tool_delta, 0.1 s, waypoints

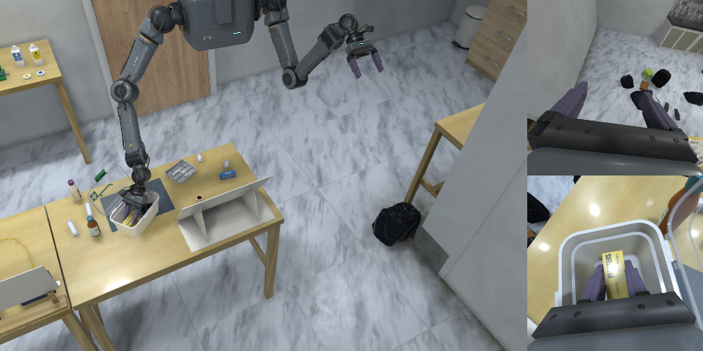R -539 1602 1166, -26 77 -58, -91 0 41, 35. L 443 984 1445, 38 50 -78, -90 0 -44, 94. Base. Camera 2465, 2 74 67, 100 -3 0

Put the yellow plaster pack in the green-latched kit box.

R500500500500500500508 L500500500 B500500500
